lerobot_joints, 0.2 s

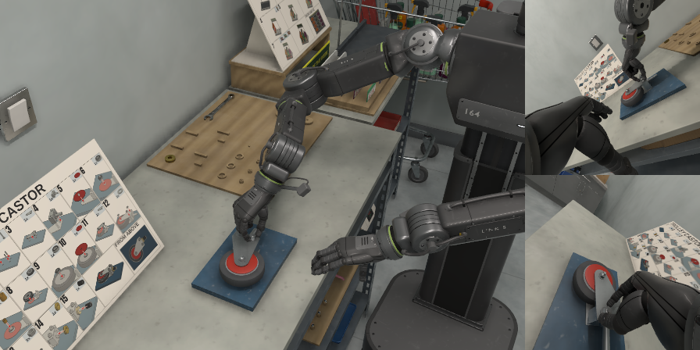R joints 31 59 -35 98 36 -69 52, 553 -395 71, 0 0 -100, 92 -39 0, 7, tips 15 25 104, 13 52 106, 5 38 59, -8 34 54, -18 35 47. L joints 85 3 -106 64 102 -19 -11, 588 -168 117, 12 -27 -96, -41 87 -29, 81, tips 13 10 103, 18 -89 104, 3 -90 105, -11 -90 102, -24 -88 86. Torso joints 770. Base. Camera 1316 100 938, -68 -41 -61, -52 85 0
{"right_j1.pos": 31.3, "right_j2.pos": 58.9, "right_j3.pos": -35.4, "right_j4.pos": 97.9, "right_j5.pos": 35.6, "right_j6.pos": -69.0, "right_j7.pos": 51.7, "right_grip.pos": 8, "right_thumb_x.pos": 15.3, "right_thumb_y.pos": 25.3, "right_thumb_z.pos": 104.4, "right_index_x.pos": 13.4, "right_index_y.pos": 51.6, "right_index_z.pos": 105.6, "right_middle_x.pos": 5.4, "right_middle_y.pos": 37.8, "right_middle_z.pos": 58.8, "right_ring_x.pos": -8.3, "right_ring_y.pos": 33.9, "right_ring_z.pos": 53.8, "right_little_x.pos": -18.2, "right_little_y.pos": 34.5, "right_little_z.pos": 47.4, "left_j1.pos": 84.7, "left_j2.pos": 3.3, "left_j3.pos": -106.2, "left_j4.pos": 64.1, "left_j5.pos": 101.7, "left_j6.pos": -19.0, "left_j7.pos": -11.1, "left_grip.pos": 100, "left_thumb_x.pos": 12.6, "left_thumb_y.pos": 10.4, "left_thumb_z.pos": 103.3, "left_index_x.pos": 17.7, "left_index_y.pos": -89.1, "left_index_z.pos": 104.2, "left_middle_x.pos": 3.3, "left_middle_y.pos": -89.6, "left_middle_z.pos": 105.2, "left_ring_x.pos": -10.5, "left_ring_y.pos": -90.1, "left_ring_z.pos": 102.1, "left_little_x.pos": -23.7, "left_little_y.pos": -87.9, "left_little_z.pos": 85.7, "t1.pos": 770.4, "forward.pos": 0.0, "left.pos": 0.0, "turn_left.pos": 0.0}

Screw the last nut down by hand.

{"right_j1.pos": 31.3, "right_j2.pos": 58.9, "right_j3.pos": -35.4, "right_j4.pos": 97.9, "right_j5.pos": 35.6, "right_j6.pos": -69.0, "right_j7.pos": 51.7, "right_grip.pos": 10, "right_thumb_x.pos": 7.3, "right_thumb_y.pos": 25.3, "right_thumb_z.pos": 104.4, "right_index_x.pos": 19.4, "right_index_y.pos": 52.5, "right_index_z.pos": 105.6, "right_middle_x.pos": 5.4, "right_middle_y.pos": 37.7, "right_middle_z.pos": 58.8, "right_ring_x.pos": -8.3, "right_ring_y.pos": 34.0, "right_ring_z.pos": 53.9, "right_little_x.pos": -18.1, "right_little_y.pos": 34.5, "right_little_z.pos": 47.4, "left_j1.pos": 84.7, "left_j2.pos": 3.3, "left_j3.pos": -106.2, "left_j4.pos": 64.0, "left_j5.pos": 101.7, "left_j6.pos": -19.0, "left_j7.pos": -11.1, "left_grip.pos": 100, "left_thumb_x.pos": 12.6, "left_thumb_y.pos": 10.4, "left_thumb_z.pos": 103.3, "left_index_x.pos": 17.7, "left_index_y.pos": -89.1, "left_index_z.pos": 104.2, "left_middle_x.pos": 3.3, "left_middle_y.pos": -89.6, "left_middle_z.pos": 105.2, "left_ring_x.pos": -10.5, "left_ring_y.pos": -90.1, "left_ring_z.pos": 102.1, "left_little_x.pos": -23.7, "left_little_y.pos": -87.9, "left_little_z.pos": 85.7, "t1.pos": 770.4, "forward.pos": 0.0, "left.pos": 0.0, "turn_left.pos": 0.0}
